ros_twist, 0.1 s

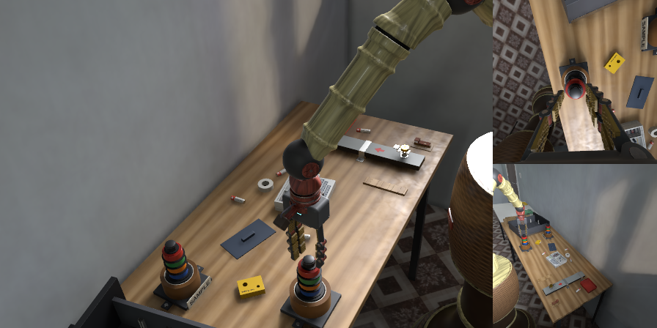R 565 255 191, 0 0 -100, 85 -53 0, 48. Base. Camera 489 1043 1082, 19 -77 -61, -98 -15 -11

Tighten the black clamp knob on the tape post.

twist: {linear: {x: -0.018, y: -0.009, z: 0.192}, angular: {x: 0.00, y: 0.00, z: 0.00}}
gripper: {position: 0.048}
cmd_vel: {linear: {x: 0.000, y: 0.000}, angular: {z: 0.00}}
